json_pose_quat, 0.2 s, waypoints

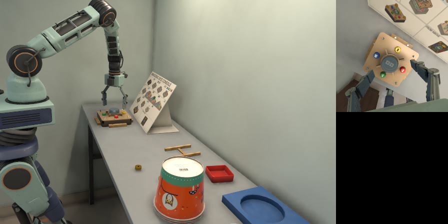R 504 242 97, 1 0 -100, 55 -84 0, 117. Base. Camera -119 -1076 543, 58 75 -31, 80 -59 7
{"arm": {"position": [0.504, 0.242, 0.097], "rotation": [0.001, 0.959, 0.285, 0.004], "gripper": 0.117}, "base": [0.000, 0.000, 0.000]}

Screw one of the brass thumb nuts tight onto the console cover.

{"arm": {"position": [0.497, 0.202, 0.117], "rotation": [-0.002, 0.959, 0.284, -0.001], "gripper": 0.077}}
